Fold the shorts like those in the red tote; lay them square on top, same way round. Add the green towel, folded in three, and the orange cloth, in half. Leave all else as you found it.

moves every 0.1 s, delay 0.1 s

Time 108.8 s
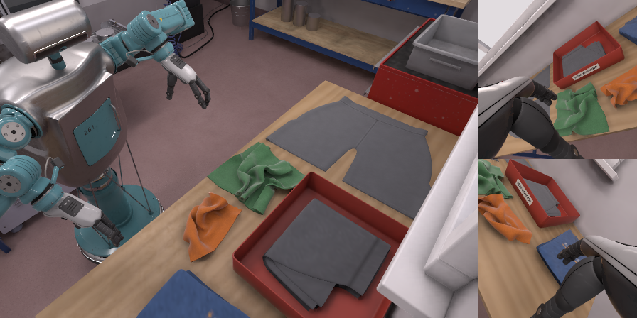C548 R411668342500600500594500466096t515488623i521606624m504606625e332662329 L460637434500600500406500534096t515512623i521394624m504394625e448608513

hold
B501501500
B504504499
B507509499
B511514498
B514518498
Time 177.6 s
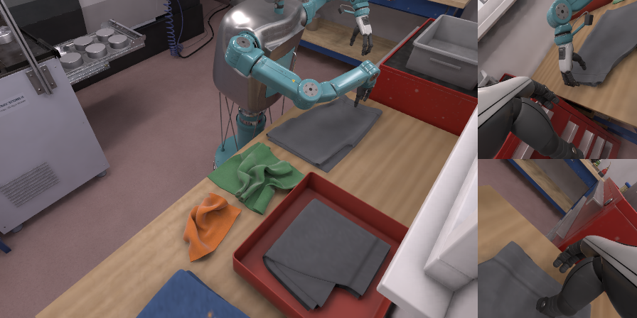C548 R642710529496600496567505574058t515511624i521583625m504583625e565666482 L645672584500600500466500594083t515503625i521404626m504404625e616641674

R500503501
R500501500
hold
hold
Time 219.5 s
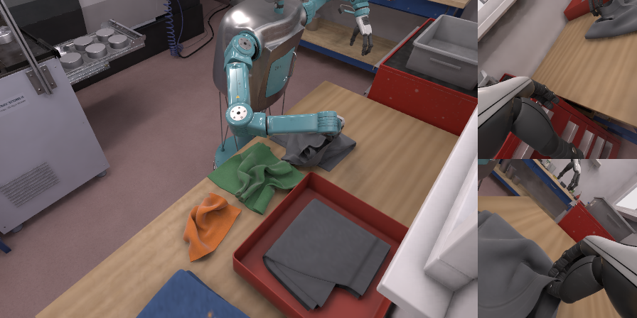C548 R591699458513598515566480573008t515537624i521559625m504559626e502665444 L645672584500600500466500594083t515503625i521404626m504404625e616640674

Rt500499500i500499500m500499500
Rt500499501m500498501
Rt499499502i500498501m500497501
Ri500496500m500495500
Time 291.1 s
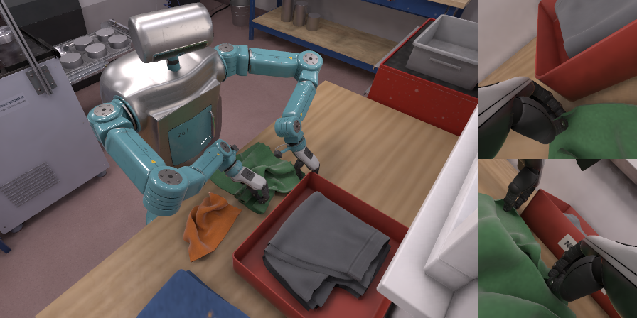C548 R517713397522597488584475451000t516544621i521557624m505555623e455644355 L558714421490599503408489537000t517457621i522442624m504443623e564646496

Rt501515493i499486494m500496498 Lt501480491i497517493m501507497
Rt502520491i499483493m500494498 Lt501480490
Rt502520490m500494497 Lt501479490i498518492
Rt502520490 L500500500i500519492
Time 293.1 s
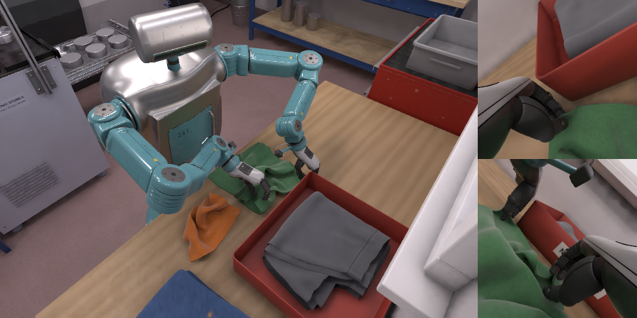C548 R517708399530594483581465453023t515529625i521567625m504568626e457644356 L558714421489599503408488537000t517457622i521442625m504444624e564646496

R498499507497500493500t500494500i499508499m501507499e504513505
R499499507497500494500i499506500e503515505
R499500505497500496500m500503499
R500500502
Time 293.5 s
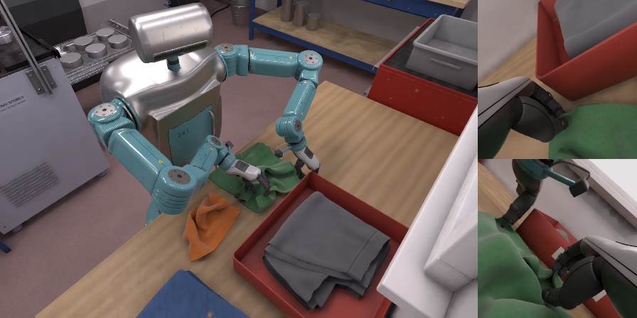C548 R517708402539590478577455455035t515524624i521574625m505575625e459649358 L558714421489599503408488537000t517457622i521442625m504444624e564646496

Rt500506499i500499500
Rt501514497i500493499m500496499
Rt502522494i500487498m500493499
Rt502521494i500486498m500493499
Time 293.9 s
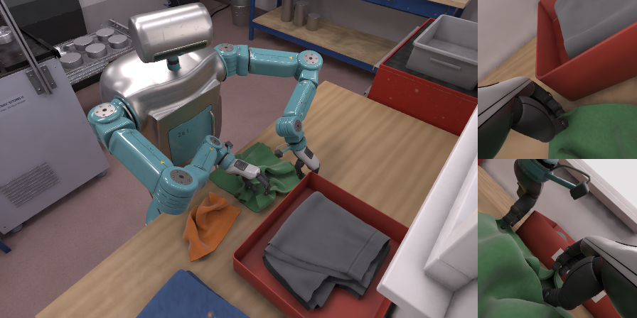C548 R517707402540589477576453455031t515529623i521574625m504575624e460650359 L558714421489599503408488537000t517457622i521442625m504444624e564646496

Rt501511497i500491499
Rt498480505i500507502m500501502
Rt498476506
hold
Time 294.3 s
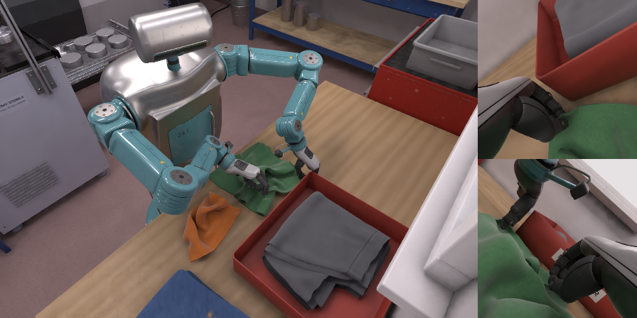C548 R517707402540589477576454455008t517543620i521563624m504569624e460650359 L558714421489599503408488537000t517457622i521442625m504444624e564646496

hold
hold
hold
hold
R501500499501500501500t500499500m500501500 L499496501500501500500
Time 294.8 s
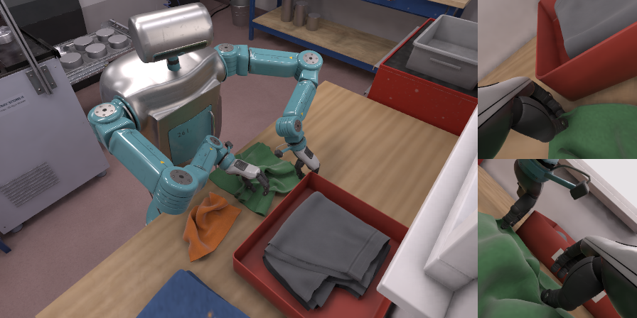C548 R517707402540589477576454455033t515523624i521571625m504571626e460650359 L558714421489599503408488537000t517457622i521442625m504444624e564646496

R501499498501500502500t500498500i500502500m500502500 L499491502500502499500
R501498498501500502500t500497500i500503500m500503500 L499488503500502499500e501490505
R501498498502500503500i500502500 L498487504500502499500
R502499497502500503500t500496500i500504500m500504500 L498486504500502499500
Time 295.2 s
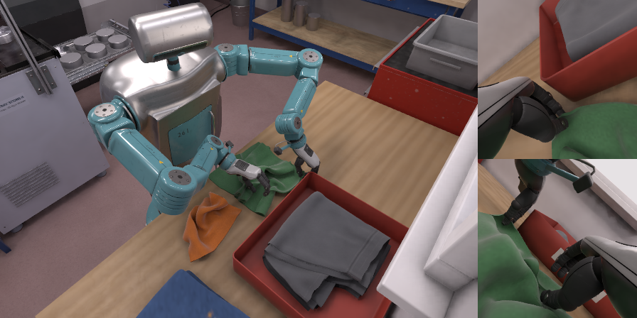C548 R517707402538590478577456455036t515521624i521573625m504573626e459649358 L558711422490599503408489539000t517457622i521442625m504444624e565644497

R502499496502500504500t500498500i500502500m500502500 L498485504500503499500
R502498497502500504500t500495500i500505500m500505500 L498484505
R502498497502500504500t500498500i500502500m500502500 L498483506500502499500
R502499496502500503500t500494500i500505500m500505500 L498482507499503498500
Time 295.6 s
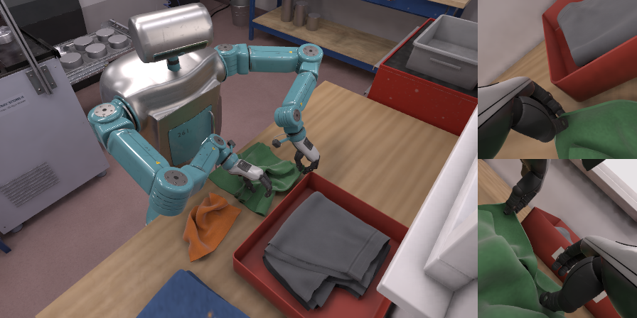C548 R518707400534592481580461453043t515518624i521576625m504576626e458647357 L557705423491600503410490542000t517457622i521442625m504444624e565641500

R502498497502500503500t500498500i500501500m500501500 L497482507498505497500
R501498497502500503500t501494500i500505500m500505500 L497480508498505497500
R501499497502500503500t501498500i500502500m500502500 L497478509499505497500
R502499497501500503500t500495500i500505500m500505500 L497477510499505496500
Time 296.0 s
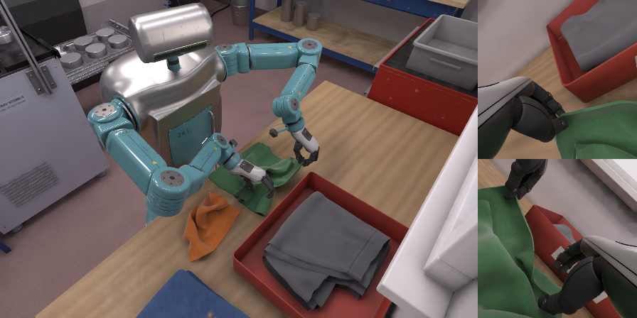C548 R519706399529594484581466452051t515514624i521580625m504580626e456646355 L556697426495600501412495547000t517457622i521442625m504444624e565638505

R502499498501500502500t500497500i500503500 L496478510498504497500e497490514
R501499499501500501500 L498486507499502498500e498492509
L499495503500501499500e499495503
L500500500e500499500
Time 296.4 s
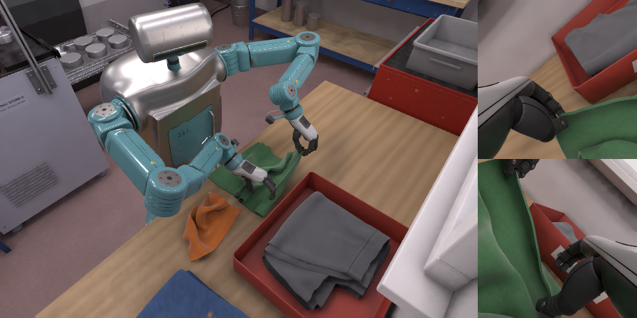C548 R519706398527595485582470452060t515510624i521584625m504584626e455645355 L555688430499600499415500552000t517456622i521442625m504444624e564635511

hold
hold
hold
hold
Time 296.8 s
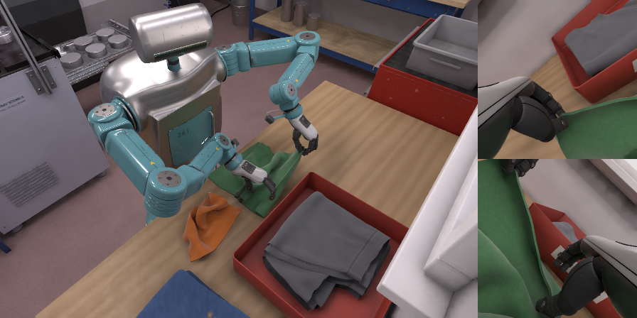C548 R519706398526595485582470452060t515510624i521584625m504585626e455645354 L555688430499600499415500552000t517456622i521442625m504444624e564634511

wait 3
R500503498499501499500t500501500
R500506497498502498500t500506500i500496500m500498500
R500508496498502497500t500503500i500498500
R500507496498502497500t500505500i500497500e502504502
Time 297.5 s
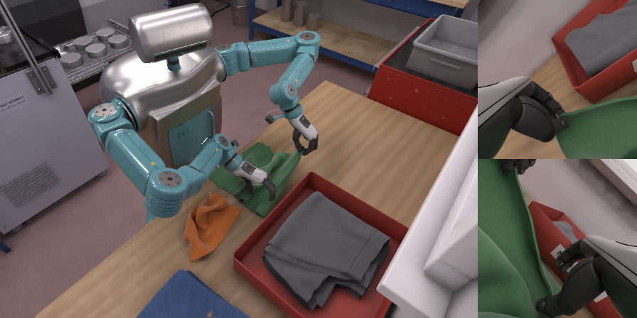C548 R519707397527595484581468451058t515511624i521584625m504584626e455646355 L555688430499600499415500552000t517456622i521442625m504444624e564634511

R501506495498502497500t501513498i500491499m500494499
R502504495498502497500t500504500i500495500m500495500
R502504496498503497500i500496500m500495500
R502503496498503497500t500503500i500497500m500498500
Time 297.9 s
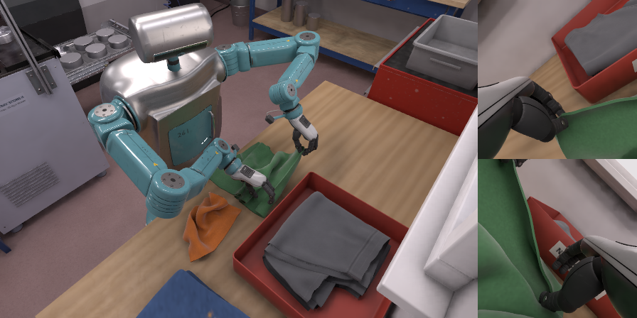C548 R520709396531593480578463450042t516521624i521576625m504579625e456648355 L555689430499600499415500552000t517456622i521442625m504444624e564634511

R503503496498501497500t501514498i500491499m500495499
R503502496498500497500t500502500i500497500m500495500
R504501496498500497500t500502500i500497500m500497500
R504501496498500496500t500506499i500494499m500495499e497507499
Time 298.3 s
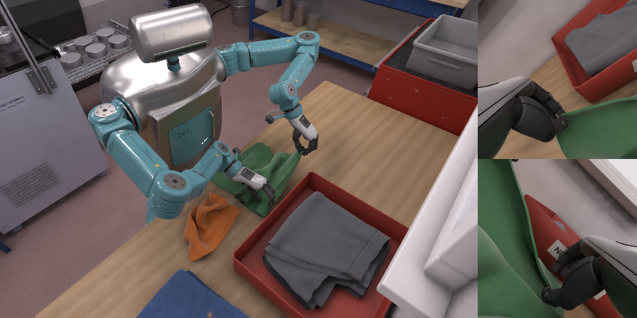C548 R521710394534591477575458449030t516527623i521570625m504574625e456650356 L555688430499600499415500552000t517456622i521442625m504444624e564634511

R505501496498500497500t499499500i500499500m500497500e496510498
R505501495498500497500t500503500i500498500e495510498
R505501495498500497500t499496501i500501501
R505500495499500497500t500501500
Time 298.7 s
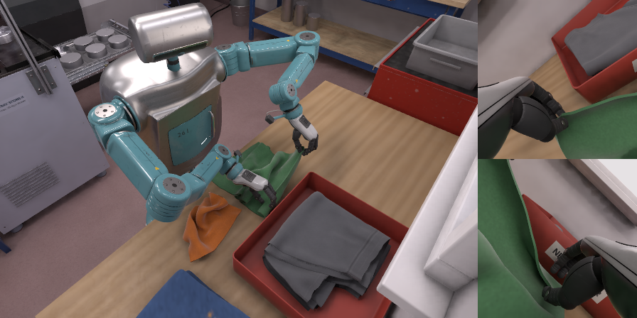C548 R523711392538589474573454450027t516527623i521568625m504571625e455653356 L555689430499600499415500552000t517456622i521442625m504444624e564634511

R503501497499500498500t500510498i500494499m500496499
Rt500501500i500499500m500499500
R500500500t500497501i500501500m500499500
hold
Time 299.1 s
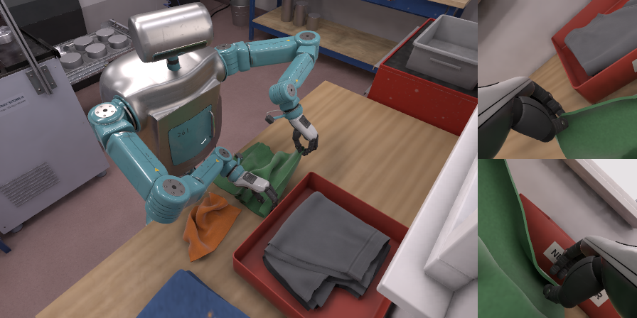C548 R524711390541587473572451451019t516532623i521565625m504568625e455654356 L555689430499600499415500552000t517456622i521442625m504444624e564634511

hold
hold
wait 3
R500501500501500502500t500501500i500499500m500498500
R499501500502500503500t500504499i500498500m500499500
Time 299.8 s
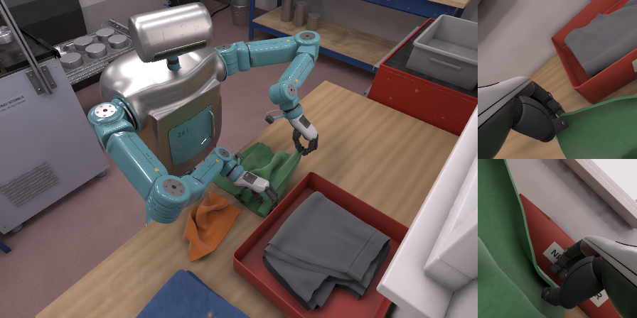C548 R524711390541587473572451451027t515526624i521568625m504569625e455654356 L555689430499600499415500552000t517456622i521442625m504444624e564634511

R499501500502500502500t501513497i500493498m500496499
R499501501t500504500i500497500m500496500
R499502501i500497501
Rt499498502m500497501
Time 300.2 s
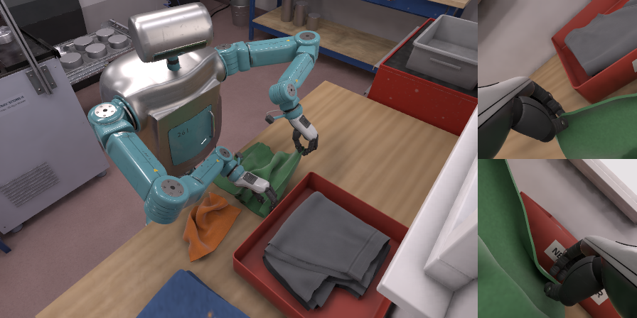C548 R524711390539589475573454450015t516534623i521563624m504565625e454654355 L555688430499600499415500552000t517456622i521442625m504444624e564634511

R499501501t499501501i500496501m500496501
R499501501t500509498i500494498m500497499
Rt502521493i499485495m500492497
R499501500t503527488i499482492m500490495
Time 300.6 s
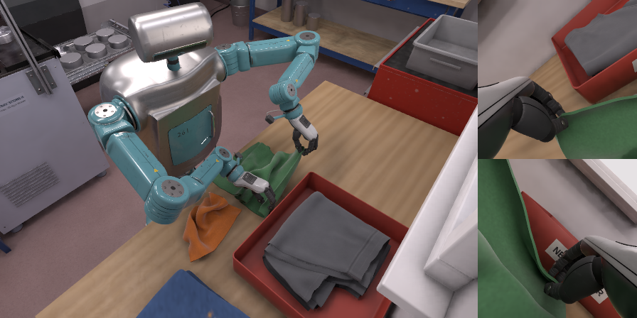C548 R523712391539589475573454450008t515537624i521559625m504561625e454654355 L555688430499600499415500552000t517456622i521442625m504444624e564634511

Ri499485494m500491497
R500501500t503521490
Rt503521490i499484493
R500499500t503522490i499483493m501495498
R500497500
